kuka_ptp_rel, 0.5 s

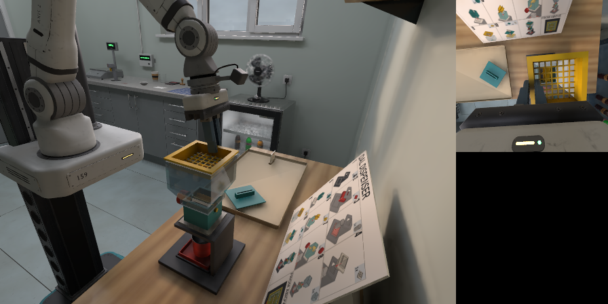R joints -9 15 117 -4 36 11, 543 67 1115, 20 -1 -98, 1 -100 1, 10. Torso joints 608. Base. Camera 791 -349 1322, -42 81 -42, 88 47 4

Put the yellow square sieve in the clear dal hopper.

PTP_REL {A1 -0.06, A2 0.24, A3 0.41, A4 -0.30, A5 -0.66, A6 0.28}
GRIP(21.5)
